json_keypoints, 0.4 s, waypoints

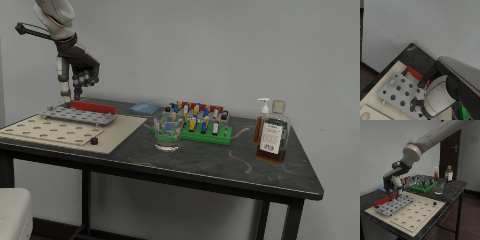R 803 -118 830, 0 0 -100, 92 -39 0, 21, tips 21 37 177, 21 96 178, 9 62 105, -14 58 94, -31 55 85. Base. Camera -288 -203 1078, 93 -24 -27, -22 -97 9
{"arm": {"points": [802.6, -117.9, 949.8, 784.1, -110.0, 829.8, 821.9, -126.1, 829.9], "thumb": [21.4, 36.6, 176.7], "index": [21.5, 96.0, 178.0], "middle": [9.2, 62.0, 104.8], "ring": [-13.8, 57.6, 93.7], "little": [-30.6, 55.1, 84.7]}, "base": [0.0, 0.0, 0.000]}

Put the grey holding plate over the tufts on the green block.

{"arm": {"points": [802.5, -118.3, 949.8, 770.8, -104.7, 829.7, 834.9, -132.1, 829.9], "thumb": [20.9, 12.7, 179.3], "index": [23.5, 121.6, 180.6], "middle": [7.1, 73.9, 141.1], "ring": [-13.8, 57.7, 93.1], "little": [-30.4, 55.0, 84.7]}}
